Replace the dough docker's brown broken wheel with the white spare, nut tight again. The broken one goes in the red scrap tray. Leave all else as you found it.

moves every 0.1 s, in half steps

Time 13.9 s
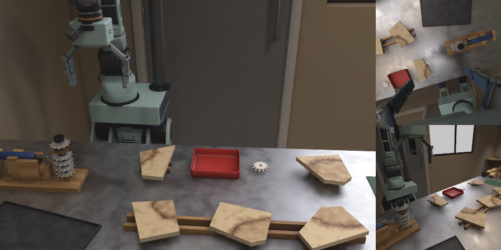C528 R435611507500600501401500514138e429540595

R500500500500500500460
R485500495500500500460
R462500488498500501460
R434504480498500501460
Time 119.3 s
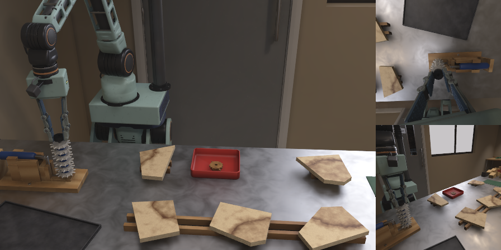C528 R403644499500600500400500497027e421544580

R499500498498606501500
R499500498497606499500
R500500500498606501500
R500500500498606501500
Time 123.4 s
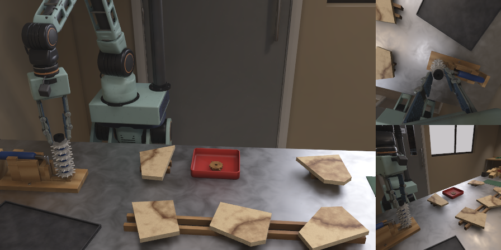C528 R403644499500600500415500447038e420544581

R500500500501396502500
R500500500501394502500
R500500500501392502500
R499500498500394500500
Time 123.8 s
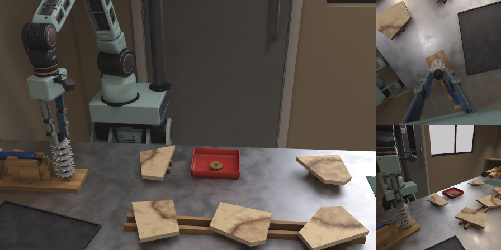C528 R403644499500600500478500402038e419544581

R500502500500394500500
R500500500500394500500e485502502
R500500500501396502500
R498500501501404502500
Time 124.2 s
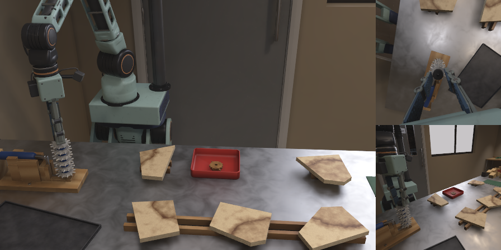C528 R403644499500600500553500415038e416544581

R502500499500438500500
R500500500500476500500
hold
R500500500500500500462
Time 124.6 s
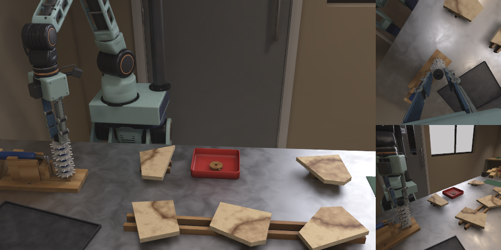C528 R403644499500600500575500434038e416545581

hold
hold
hold
hold
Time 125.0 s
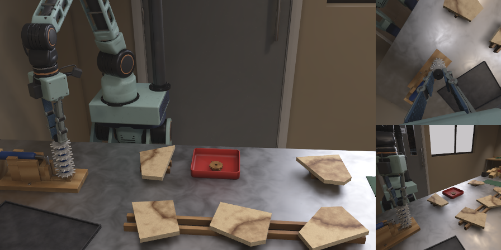C528 R403644499500600500575500434027e416545581

hold
R500500500500508500500
R500500500500544500500
R500500500499582498500
